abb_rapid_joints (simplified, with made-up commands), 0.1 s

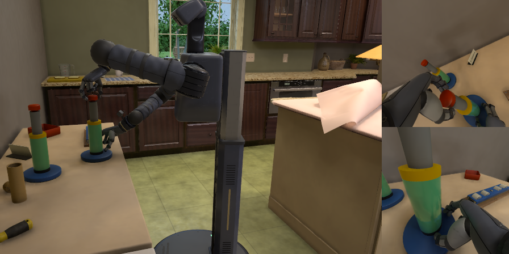R joints 40 49 -80 120 -5 -63 127, 491 -123 34, 33 49 -81, 88 -47 8, 55, tips 21 17 124, 24 89 126, 9 86 123, -10 41 64, -22 40 58. L joints 107 -5 -94 83 75 -106 119, 509 -88 295, 0 0 -100, -82 -57 0, 46, tips 15 -16 125, 23 -77 125, 6 -77 125, -10 -40 66, -22 -39 59. Torso joints 689. Base. Camera 109 1299 546, -4 -96 -27, -100 3 2
T_ROB_R: MoveAbsJ [39.6,49.5,-79.9,120.0,-5.3,-63.3,127.4], v10, fine, tool0;
T_ROB_R: g_MoveTo 55.4;
T_ROB_R: Set_thumb [20.9,17.4,123.7];
T_ROB_R: Set_index [23.8,89.4,125.5];
T_ROB_R: Set_middle [8.9,86.3,123.3];
T_ROB_R: Set_ring [-9.9,40.7,64.2];
T_ROB_R: Set_little [-21.5,39.5,58.5];
T_ROB_L: MoveAbsJ [106.6,-5.4,-94.0,83.0,75.2,-105.7,118.7], v10, fine, tool0;
T_ROB_L: g_MoveTo 46.0;
T_ROB_L: Set_thumb [14.8,-16.1,124.7];
T_ROB_L: Set_index [23.4,-77.0,125.4];
T_ROB_L: Set_middle [6.0,-77.1,125.3];
T_ROB_L: Set_ring [-9.6,-40.0,65.6];
T_ROB_L: Set_little [-21.7,-39.0,59.3];
Set_torso [688.8];
Set_base [0.0,0.0,0.0];

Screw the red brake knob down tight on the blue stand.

T_ROB_R: MoveAbsJ [39.3,48.6,-80.6,118.3,-4.3,-62.3,127.2], v150, fine, tool0;
T_ROB_R: g_MoveTo 69.4;
T_ROB_R: Set_thumb [14.6,4.9,124.2];
T_ROB_R: Set_index [23.8,88.8,125.5];
T_ROB_R: Set_middle [6.5,88.7,125.3];
T_ROB_R: Set_ring [-9.9,40.8,63.6];
T_ROB_R: Set_little [-21.0,39.6,57.8];
T_ROB_L: MoveAbsJ [105.3,-10.7,-93.8,72.7,78.9,-113.6,129.0], v500, fine, tool0;
T_ROB_L: g_MoveTo 45.9;
T_ROB_L: Set_thumb [14.7,-16.2,124.7];
T_ROB_L: Set_index [23.4,-77.0,125.5];
T_ROB_L: Set_middle [6.0,-76.9,125.3];
T_ROB_L: Set_ring [-9.6,-40.0,65.7];
T_ROB_L: Set_little [-21.6,-39.0,59.4];
Set_torso [687.8];
